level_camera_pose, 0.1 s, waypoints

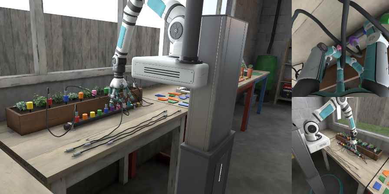R -152 376 1287, -1 100 0, -79 0 61, 7, tips 0 -12 133, 90 -29 144, 8 9 133, -7 8 133, -100 -32 140. Base. Camera 455, 1 25 97, 100 -5 0
R462594572499600500421500561007t500500500i500500500m500500500r500500500l500500500 B500500500

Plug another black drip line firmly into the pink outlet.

R462595572500600499421500561000t500499497i513496492m500501497r499502497l492497494
